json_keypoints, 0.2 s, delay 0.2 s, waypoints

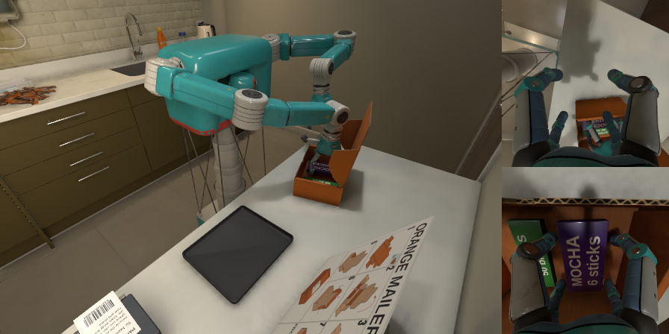R 493 41 833, -1 0 -100, 43 90 0, 99, tips 0 -58 124, 53 0 124, 0 54 124, -55 0 124. L 383 184 925, 11 4 -99, 45 89 9, 86, tips 0 49 123, 50 0 123, 0 -50 123, -49 0 123. Base. Camera 795 -690 1377, -55 60 -58, 75 66 -3
{"right": {"points": [493.6, 40.8, 952.8, 467.4, -12.9, 833.0, 518.4, 94.1, 832.5], "thumb": [0.0, -57.8, 123.5], "index": [53.3, 0.0, 123.7], "middle": [0.0, 54.1, 123.6], "ring": [-54.7, 0.0, 123.7]}, "left": {"points": [370.2, 178.6, 1044.7, 407.0, 230.9, 930.1, 358.7, 136.7, 920.9], "thumb": [0.0, 49.5, 123.2], "index": [49.8, 0.0, 123.2], "middle": [0.0, -50.2, 123.3], "ring": [-49.4, 0.0, 123.4]}, "base": [0.0, 0.0, 0.000]}

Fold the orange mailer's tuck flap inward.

{"right": {"points": [493.9, 41.7, 958.9, 466.6, -12.3, 839.2, 519.7, 95.0, 838.5], "thumb": [0.0, -56.1, 123.5], "index": [56.5, 0.0, 123.4], "middle": [0.0, 56.7, 123.4], "ring": [-56.7, 0.0, 123.5]}, "left": {"points": [370.5, 178.0, 1044.8, 407.3, 230.3, 930.2, 359.1, 136.1, 920.9], "thumb": [0.0, 49.3, 123.0], "index": [49.5, 0.0, 122.8], "middle": [0.0, -49.6, 123.7], "ring": [-50.4, 0.0, 123.6]}, "base": [0.0, 0.0, 0.001]}
